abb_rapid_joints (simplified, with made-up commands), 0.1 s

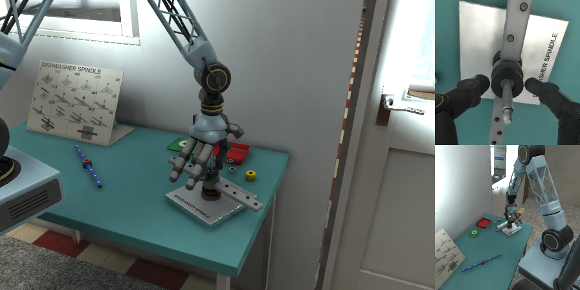R joints 14 31 -13 119 13 31 147, 567 -232 117, 0 0 -100, -100 6 0, 48, tips 0 -37 175, 30 125 157, 0 35 178, -30 124 157. Torso joints 520. Camera -197 -794 669, 73 52 -45, 58 -81 1
MoveAbsJ [13.6,30.8,-13.1,119.4,13.0,31.3,147.4], v10, fine, tool0;
g_MoveTo 48.4;
Set_thumb [0.0,-37.0,175.3];
Set_index [30.3,124.6,157.1];
Set_middle [0.0,34.7,178.0];
Set_ring [-30.3,124.5,157.2];
Set_torso [519.5];

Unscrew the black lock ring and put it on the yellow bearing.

MoveAbsJ [13.6,30.8,-13.1,119.4,12.8,31.2,147.2], v10, fine, tool0;
g_MoveTo 43.4;
Set_thumb [0.0,-34.0,175.3];
Set_index [30.3,124.6,157.2];
Set_middle [0.0,30.7,178.0];
Set_ring [-30.3,123.9,157.6];
